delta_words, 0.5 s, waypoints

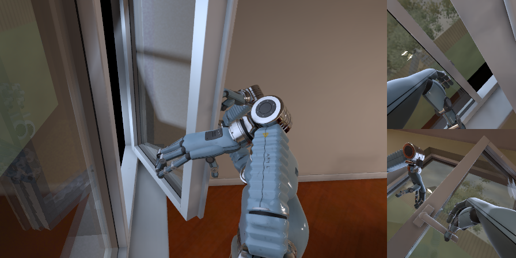R 90 381 713, -58 71 -41, -59 -71 -38, 30, tips 16 66 126, 25 112 127, 6 112 127, -11 113 122, -27 116 106. L 20 400 435, 0 100 0, 100 0 -6, 108, tips 16 -23 126, 25 -155 127, 6 -155 127, -11 -156 122, -28 -156 103. Camera 1918, 4 53 84, 100 -8 0

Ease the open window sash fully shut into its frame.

R left 8 down 11 near 6 tipaway 0 close 17t500508499i500490500m500490500r500490500l500490500 L right 0
